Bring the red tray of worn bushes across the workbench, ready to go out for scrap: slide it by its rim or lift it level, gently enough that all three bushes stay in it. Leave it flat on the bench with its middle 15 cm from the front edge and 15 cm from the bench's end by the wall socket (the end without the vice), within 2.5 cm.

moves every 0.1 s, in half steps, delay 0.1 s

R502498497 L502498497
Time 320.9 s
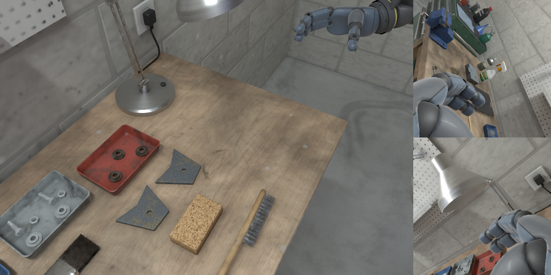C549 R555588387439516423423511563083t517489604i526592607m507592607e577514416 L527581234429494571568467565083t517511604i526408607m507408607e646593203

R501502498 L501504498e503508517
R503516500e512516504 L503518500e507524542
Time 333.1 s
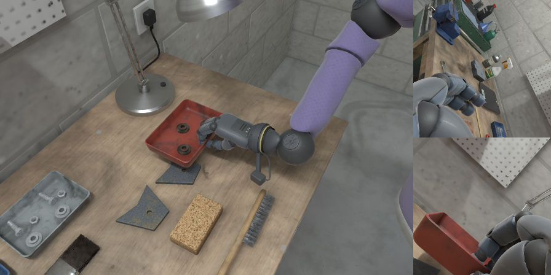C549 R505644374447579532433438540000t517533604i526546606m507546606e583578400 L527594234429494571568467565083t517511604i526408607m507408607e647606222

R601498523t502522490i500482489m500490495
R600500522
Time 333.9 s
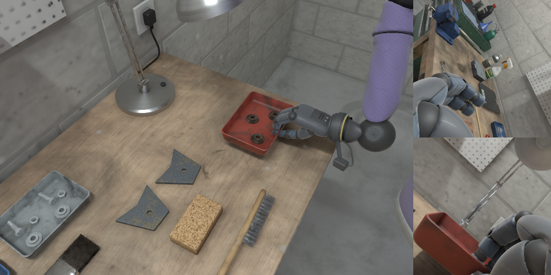C549 R546650384447579532433438540000t517533604i526546606m507546606e597573407 L527593234429494570568467565083t517511604i526408607m507408607e647606222

R524534505498500496500
R512524501496500495500t502517493i500486492m500492496
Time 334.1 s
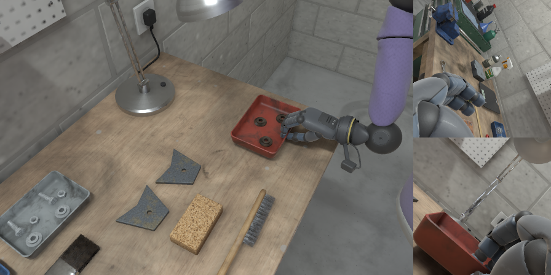C549 R549653385448579532432439541000t517533604i526546606m507546606e598574406 L527593234429494570568467565083t517511604i526408607m507408607e647606222

R504514498t500506498i500495498m500497499
R504508498t500498500i500501500m500501500
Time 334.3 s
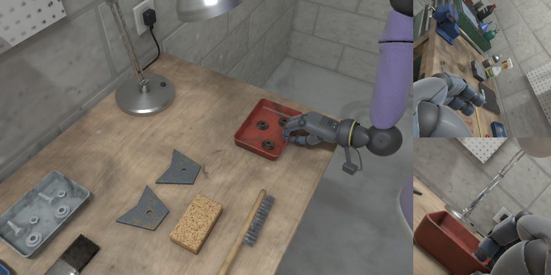C549 R550656385449580531431441541000t517533604i526547606m507547606e598575406 L527593234429494570568467565083t517511604i526408607m507408607e647606222

R503508500t500496501i500503500m500503500
Rt500493501i500504499m500504499
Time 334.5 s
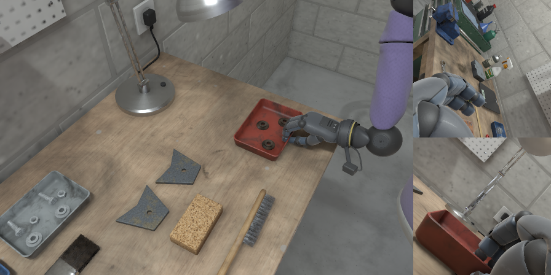C549 R551656385449581531431441542000t517534604i526548607m507548607e598575406 L527593234429494570568467565083t517511604i526408607m507408607e647606222

Rt500490501i500507499m500507499
Rt500488502
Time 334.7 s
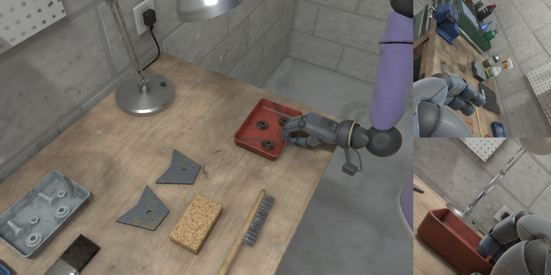C549 R551657385450581531431441542002t517533603i526551607m507551607e598575405 L527594234429494570568467565083t517511604i526408607m507408607e647606222

R501500498t499482502i500507500m500507500
R500494500t499476502i500509500m500509500
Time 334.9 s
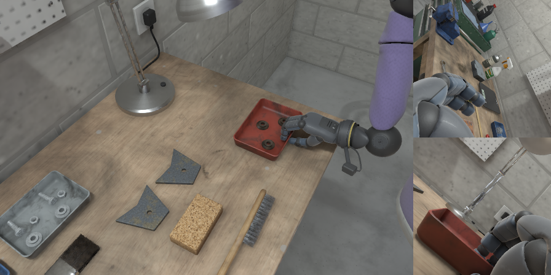C549 R550657385449581531431441542009t517531603i526556606m507556606e598575405 L527593234429494570568467565083t517511604i526408607m507408607e647606222

R498488499t499474502i500506500m500506500
R501482498t500465500i500513501m500513501
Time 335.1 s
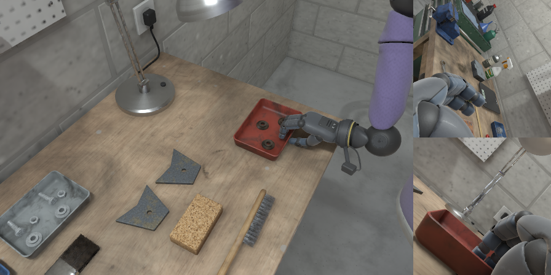C549 R550656386449580531431441541022t517524604i526561606m507561606e598574406 L527593234429494570568467565083t517511604i526408607m507408607e647606222

R507474497t500471499i500506500m500506500
R513460492t501463494i500515500m500515500
